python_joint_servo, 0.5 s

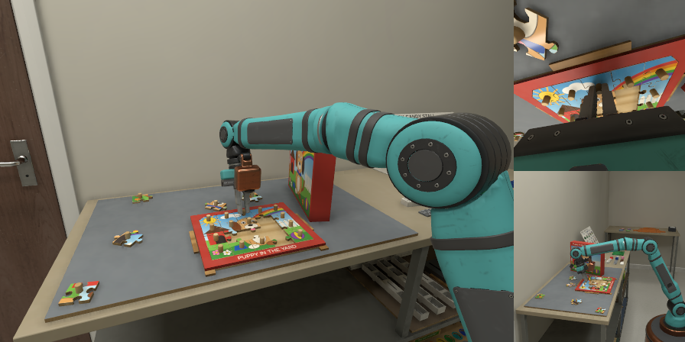R joints -36 24 76 7 99 -162, 661 465 39, -34 -11 -93, 31 -95 0, 10. Camera -70 429 400, 95 0 -31, 0 -100 1
arm.servo_j([-0.626, 0.417, 1.330, 0.115, 1.736, -2.829])
arm.gripper.move(0.010)

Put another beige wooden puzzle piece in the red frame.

arm.servo_j([-0.627, 0.419, 1.330, 0.115, 1.736, -2.828])
arm.gripper.move(0.028)
